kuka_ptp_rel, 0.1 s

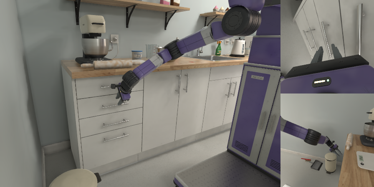R joints 85 71 -115 86 -154 79 24, 677 -524 709, 0 -70 -71, 0 -71 70, 35. Torso joints 368. Camera 1090 494 1107, -47 -83 -30, -87 49 2

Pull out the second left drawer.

PTP_REL {A1 -0.84, A2 -0.83, A3 -0.08, A4 -3.97, A5 -0.11, A6 -2.81, A7 -0.89}
